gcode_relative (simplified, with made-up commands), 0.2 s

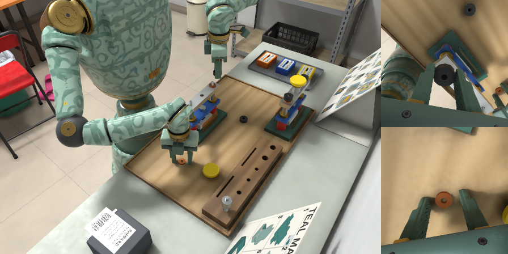R 433 -198 21, 1 0 -100, 87 50 1, 42. L 396 60 206, 0 1 -100, 60 -80 -1, 28. Base. Camera 870 -676 822, -45 54 -71, 79 61 -4

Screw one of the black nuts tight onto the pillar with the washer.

T2 G91 G1 X-1.2 Y-5.9 Z0.1 A-0.3 B0.1 C2.4 S0.0
